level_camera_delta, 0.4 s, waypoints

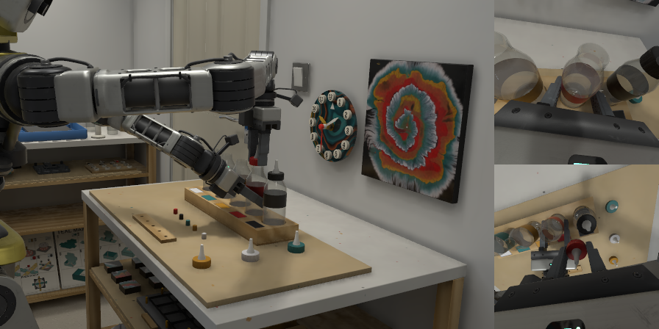R 32 254 1242, -1 100 0, 45 0 -89, 36. L 37 366 1304, 79 57 23, 29 0 -96, 50. Base. Camera 448, 1 21 98, 100 -3 0

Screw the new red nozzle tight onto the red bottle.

R501496560500447500489 L500503500500500500492 B500500500
